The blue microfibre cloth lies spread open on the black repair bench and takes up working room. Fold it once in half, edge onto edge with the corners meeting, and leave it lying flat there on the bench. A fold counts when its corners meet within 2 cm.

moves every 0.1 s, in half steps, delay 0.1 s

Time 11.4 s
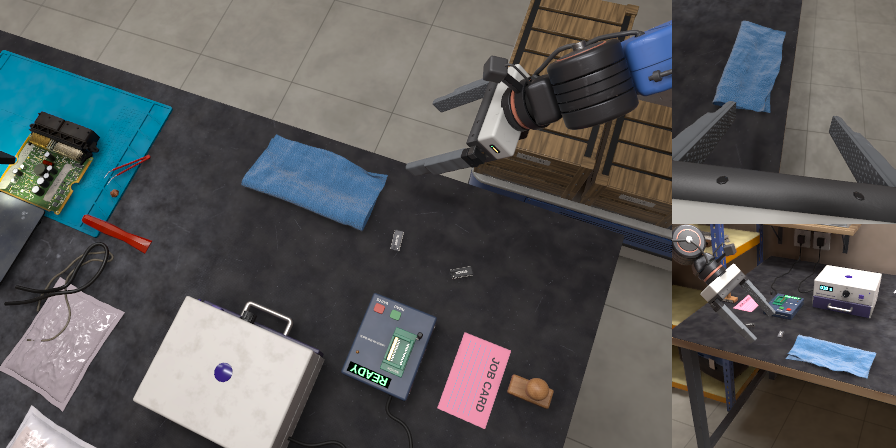C568 R509699363433571520537510592128

hold
hold
R486510499501500498460
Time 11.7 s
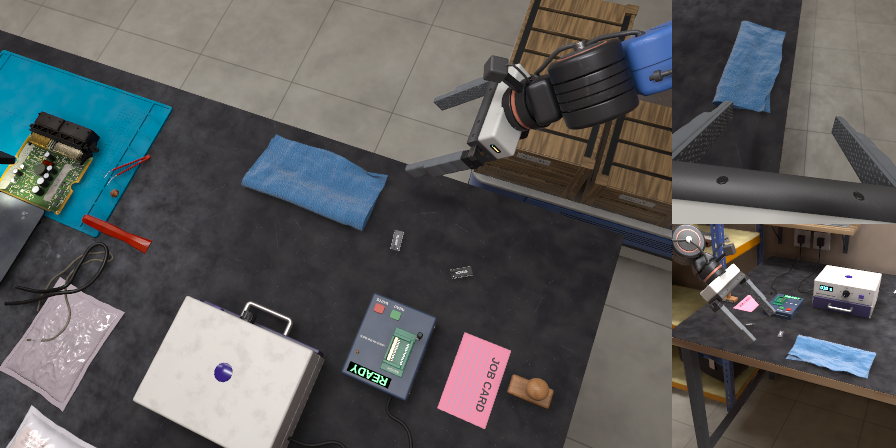C568 R509699363433571520537510592128

R472524494504500498460
R457540488507500498460
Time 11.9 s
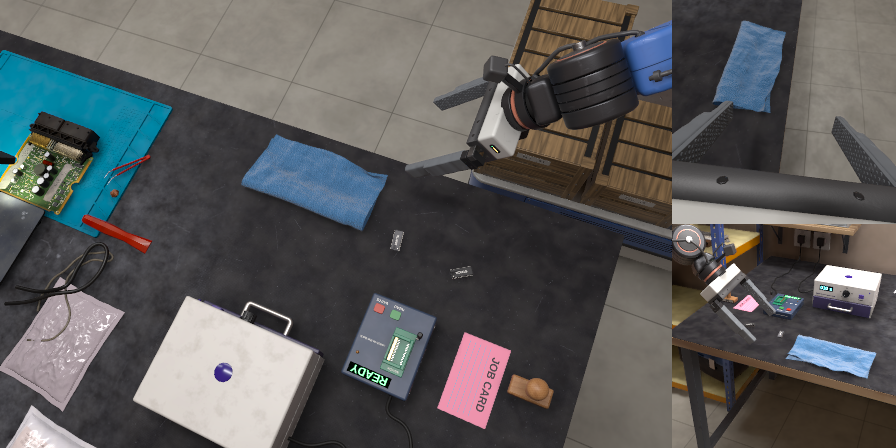C568 R509700363433571520537510592128

R447546484507500498460
R440554484508500496460
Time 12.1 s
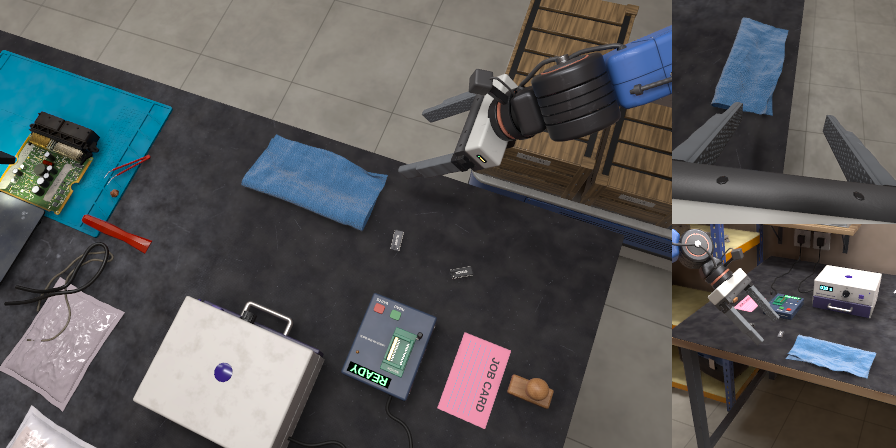C568 R504704362433571521538507592089

R445552484508500499460
R455542490508500499460
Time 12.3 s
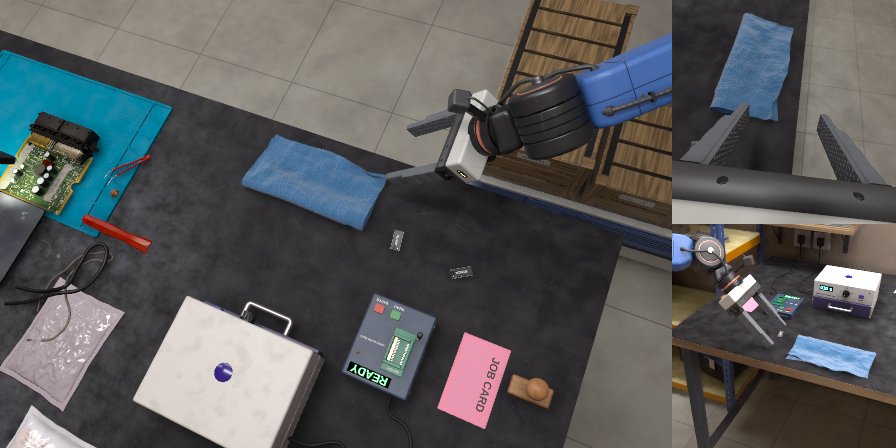C568 R498710360435572524538504593088

R466532495506500499468
R480516500
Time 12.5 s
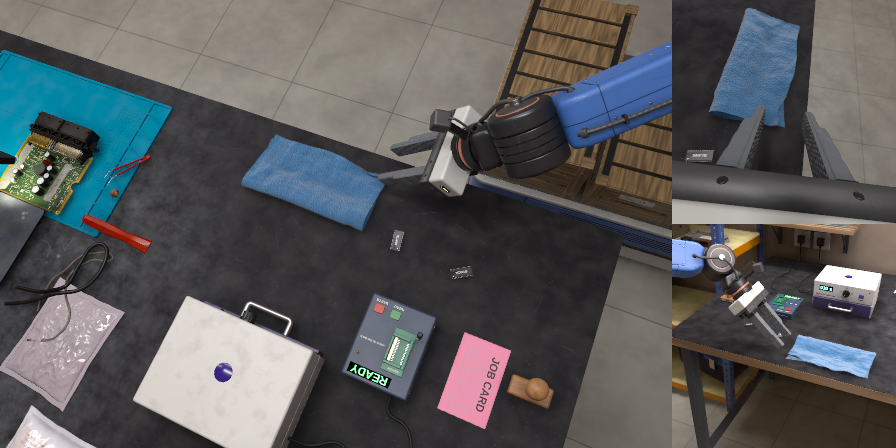C568 R493715358435572526538501593048

R493506502
hold
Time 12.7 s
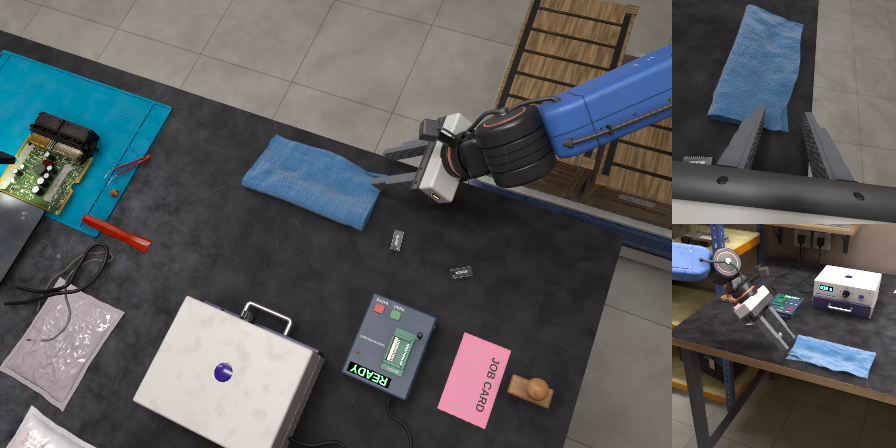C568 R491718358436572527538499593048

hold
hold
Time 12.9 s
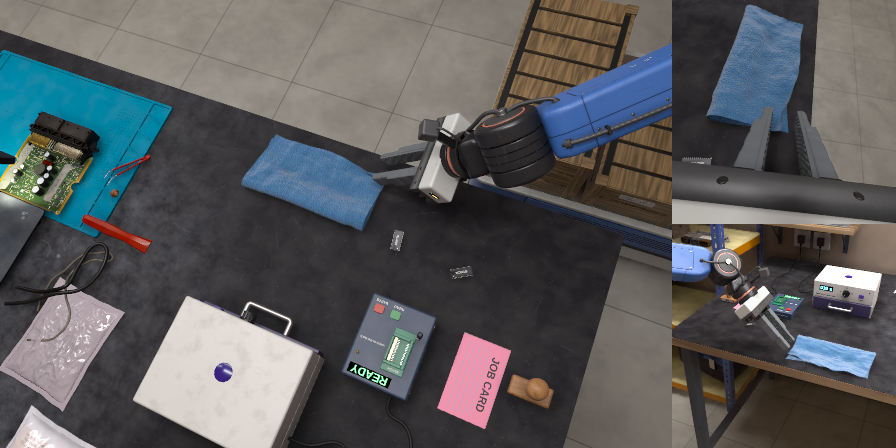C568 R491718358435571527538500593026

hold
R492506501
R486516502498500499500
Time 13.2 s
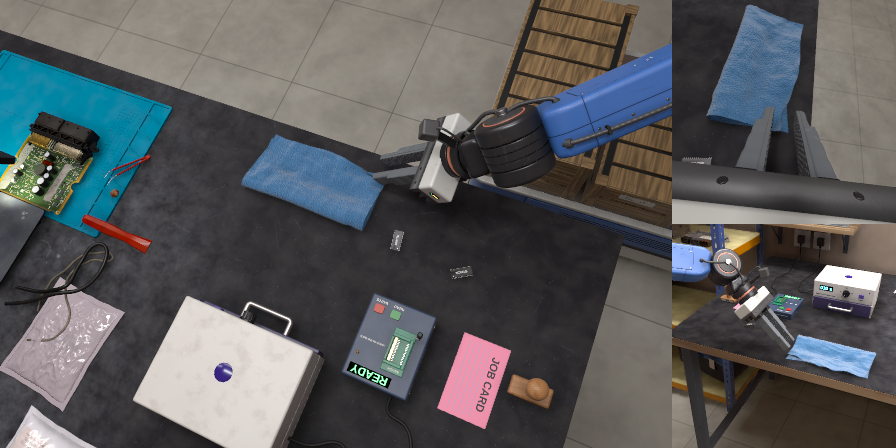C568 R491718358435571527538500593026

R483524503
R486524502
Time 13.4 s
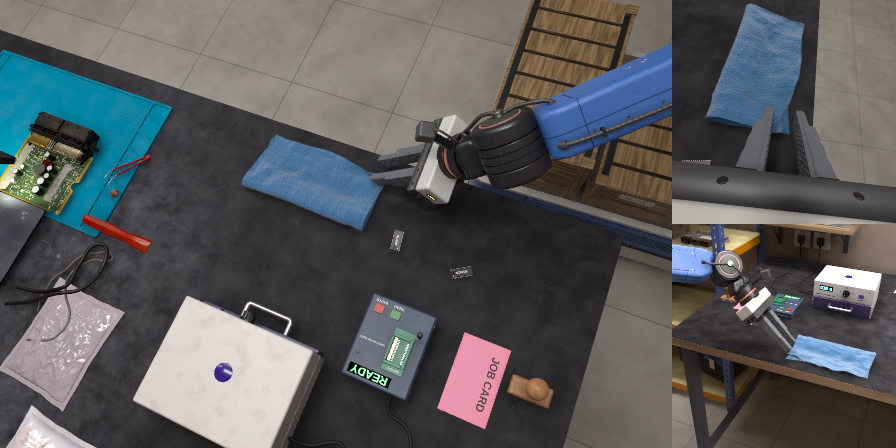C568 R489719358436572526538500593026

R490522500
R496516502
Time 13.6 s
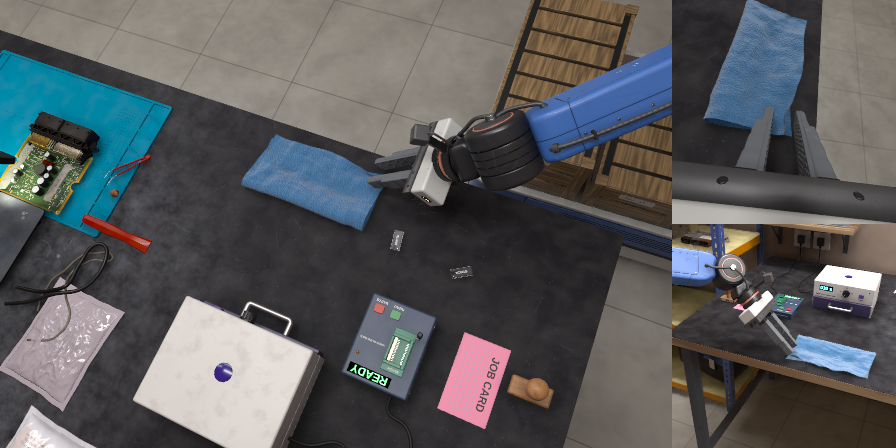C568 R488722358436572526538500593026

R499508502
hold
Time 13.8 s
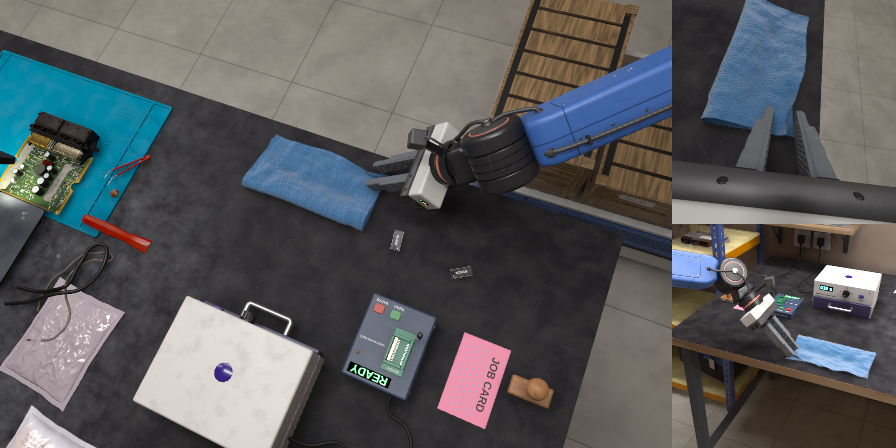C568 R487724358436572526538500593026

hold
R500496503500500500490
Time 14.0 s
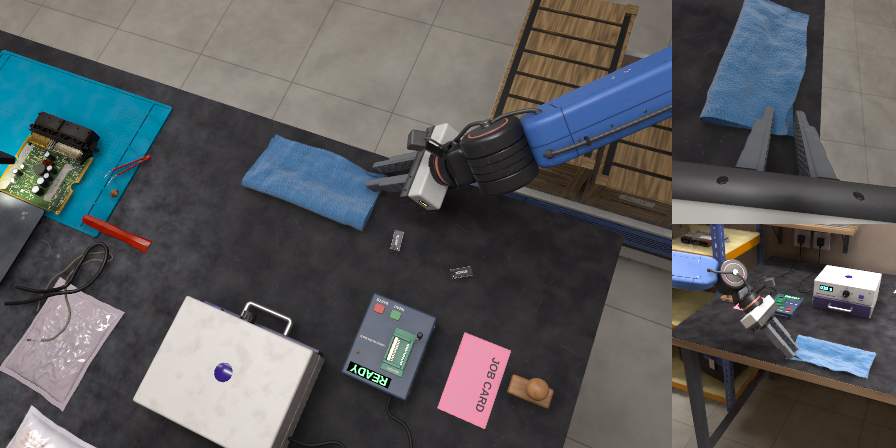C568 R487725358436572526538500593026

hold
hold
hold
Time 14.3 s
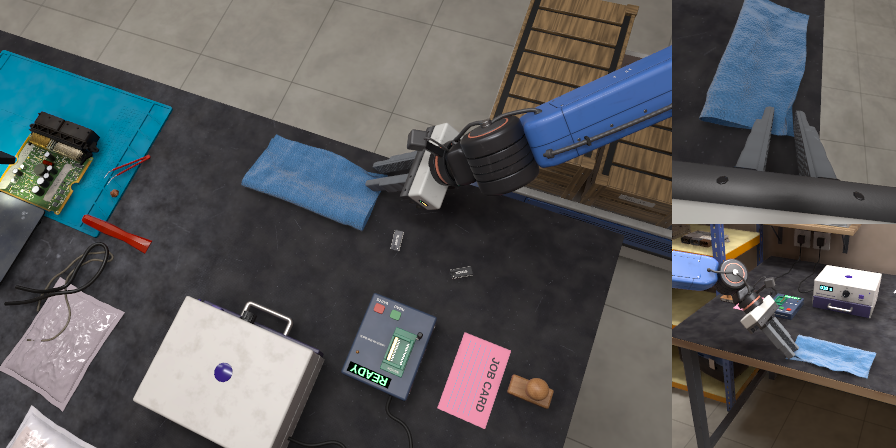C568 R487725358436572526538500593026

hold
hold
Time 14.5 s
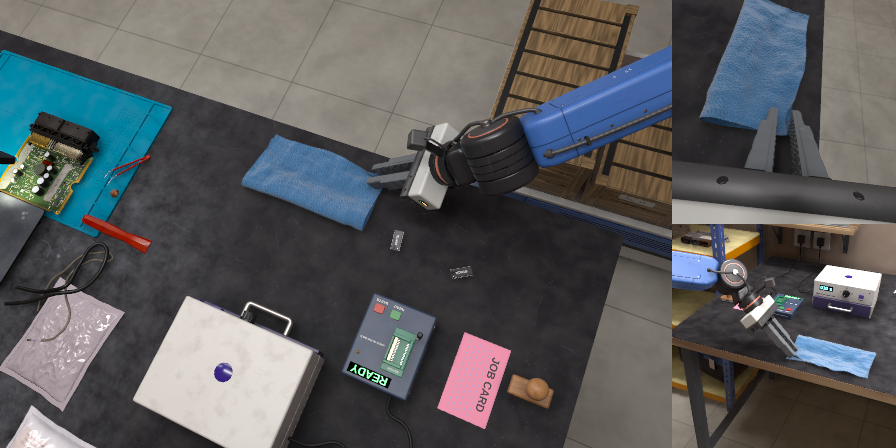C568 R487725358436572526538500593016

R502498501500500500492
hold
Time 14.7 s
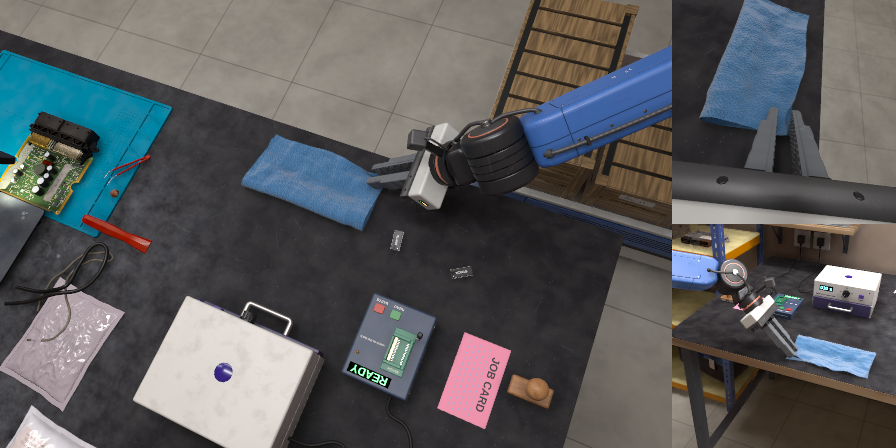C568 R487725358436572526538500593006

R500496503
R500496503500500500494
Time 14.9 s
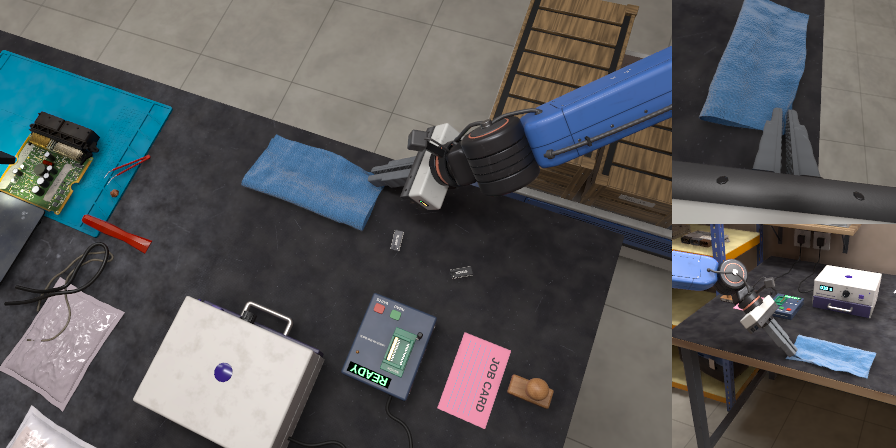C568 R487725358436572526538500593006

hold
R500498503
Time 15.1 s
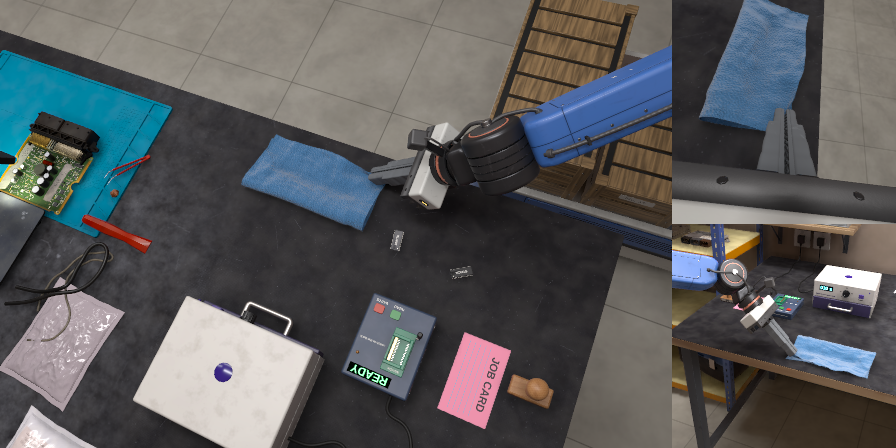C568 R487725359436572526538500593001

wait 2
R500496503
R502496504
R501494508
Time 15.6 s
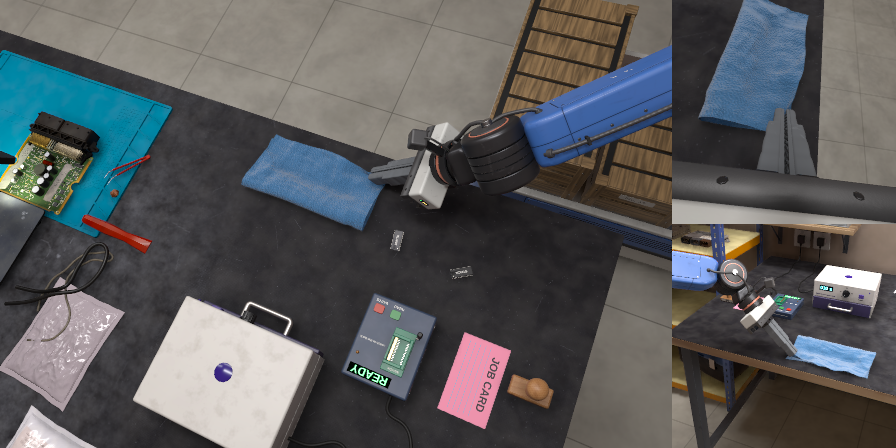C568 R487725359436572527538500593001

R503492512
R504494515
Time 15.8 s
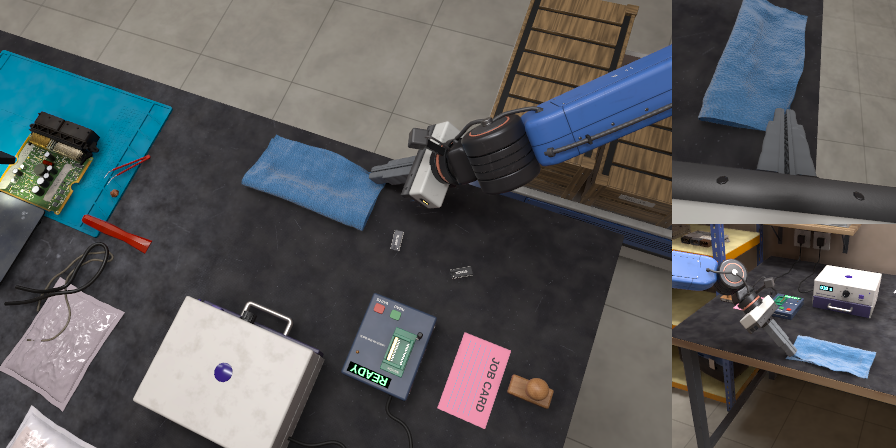C568 R488725359436572527538500593001

R503500512
R501502508
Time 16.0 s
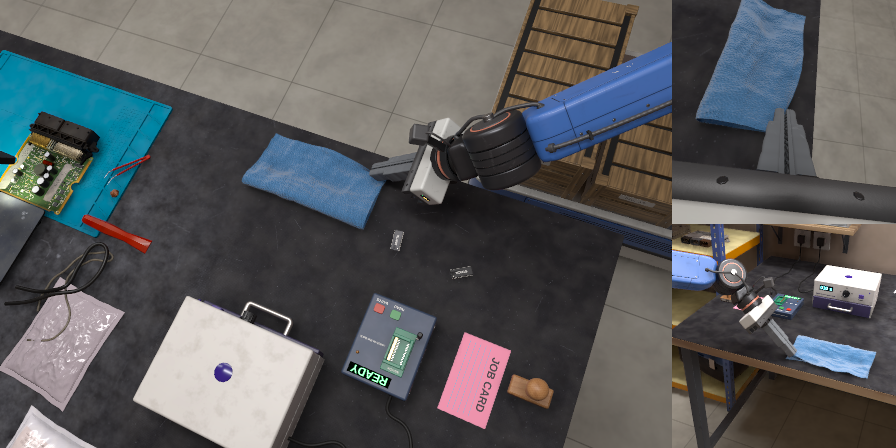C568 R488724361436572526538500593001

hold
hold
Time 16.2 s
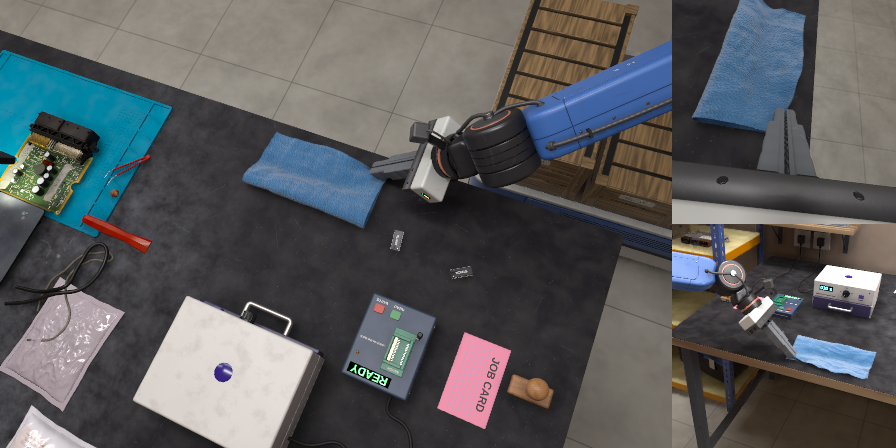C568 R488725361436572526538500593001

hold
R498496503
R496496505
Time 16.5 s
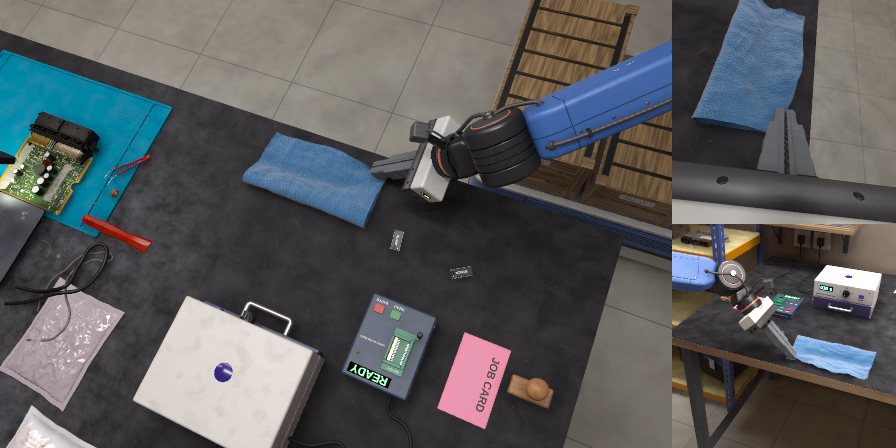C568 R488725361436572527538500593001

R496498505
R496498505498500499512
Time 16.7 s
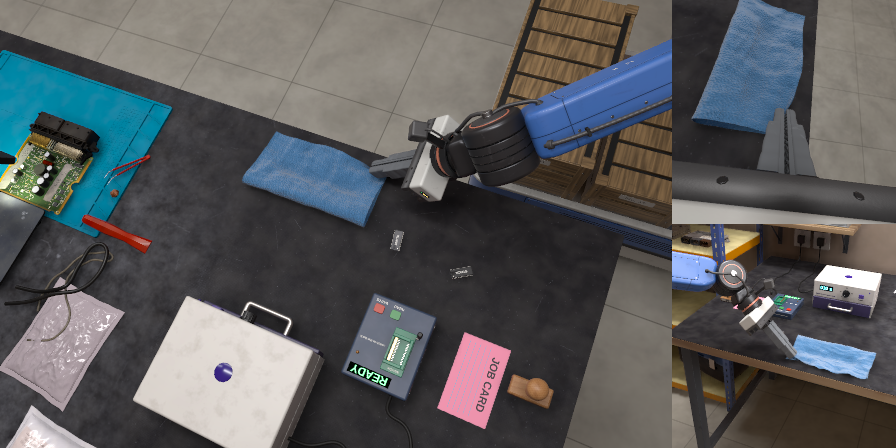C568 R488724362436572527538500593001

hold
R499498504
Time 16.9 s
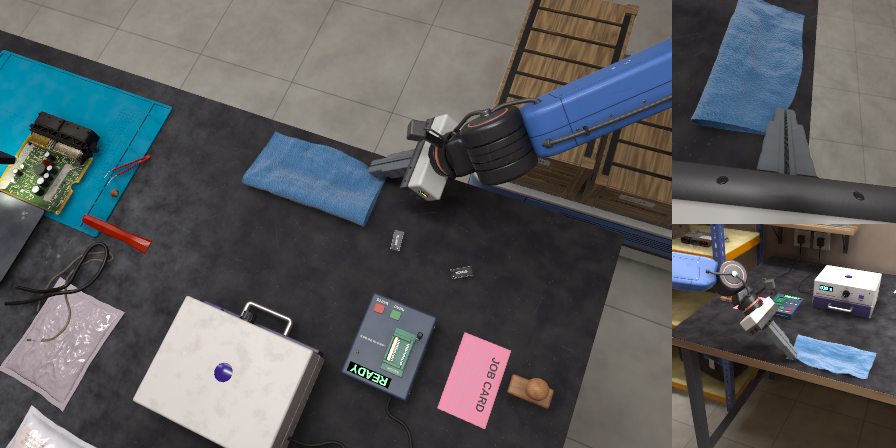C568 R487724362436572526538500593001

hold
hold
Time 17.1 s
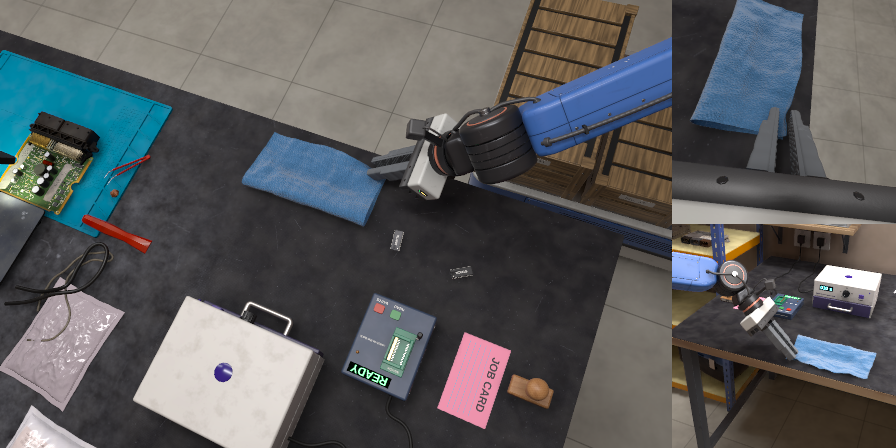C568 R487725362436572526538500593013

hold
R507498510
R514498518
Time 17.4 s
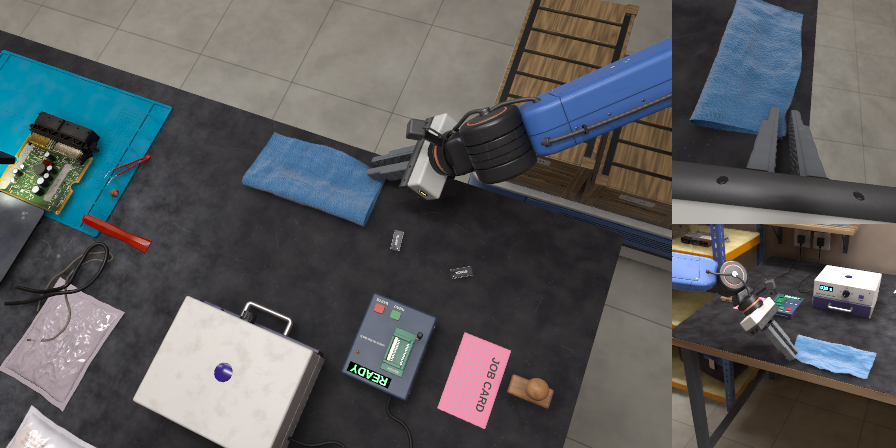C568 R487725362436572526538500593013

R518496523
R518498523
